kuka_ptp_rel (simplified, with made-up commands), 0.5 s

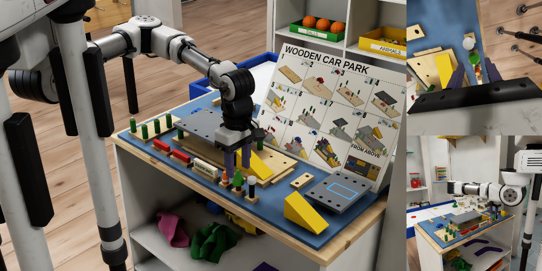R joints 16 89 97 118 -85 -84 -9, 348 -412 90, 0 0 -100, -81 59 0, 46. Torso joints 664. Base. Camera -668 -538 757, 85 18 -49, 18 -98 -4

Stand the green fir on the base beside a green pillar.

PTP_REL {A1 0.21, A2 -2.86, A3 4.46, A4 -1.53, A5 4.04, A6 3.08, A7 0.57}
